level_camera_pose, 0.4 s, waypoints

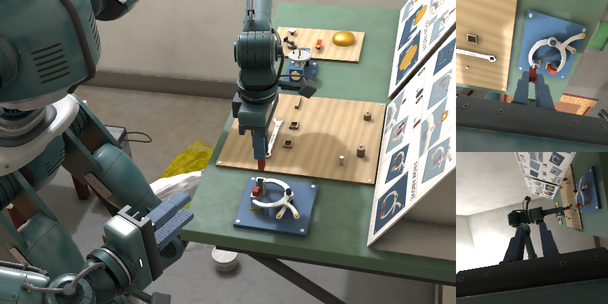R -116 647 662, 64 -1 77, 0 100 1, 25. L 4 753 913, 0 100 -1, -27 -1 -96, 12. Base. Camera 1641, -5 64 77, 100 8 0
R471662415564499577500600501025 L501688478500600499473499404012 B500500500

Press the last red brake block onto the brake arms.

R471662416 L500691475500600498473498404000
